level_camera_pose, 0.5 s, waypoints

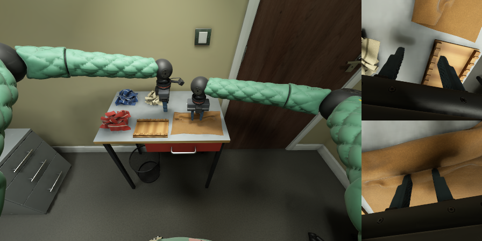R 89 594 584, 0 100 0, 100 0 0, 36. L -80 527 613, 0 100 0, 0 0 -100, 60. Base. Head 0 46. Camera 1418, 0 73 69, 100 0 0
R522649396500600500600500500036 L480632403500600500500500400060 B500500500 E500500

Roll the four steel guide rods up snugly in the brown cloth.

R522651396 L480632403500600500501500400060 E504498
